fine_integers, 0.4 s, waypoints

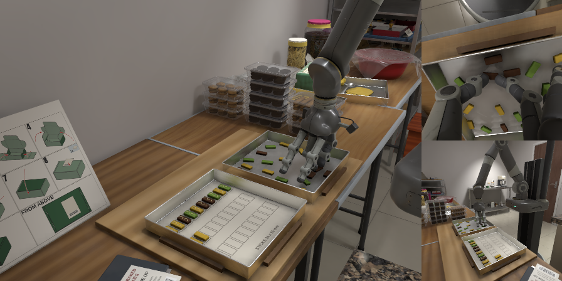R 434 -67 43, 0 -1 -100, 10 99 -1, 10, tips 0 -18 175, 30 116 165, 0 16 177, -30 117 163. Camera -60 897 608, 63 -65 -43, -72 -69 -1
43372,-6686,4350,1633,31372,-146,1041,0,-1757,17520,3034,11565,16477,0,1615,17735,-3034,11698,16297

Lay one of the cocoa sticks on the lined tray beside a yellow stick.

43359,-6660,6055,1623,31380,-119,0,0,-1332,17383,3034,10919,16988,0,979,17534,-3034,10433,17142
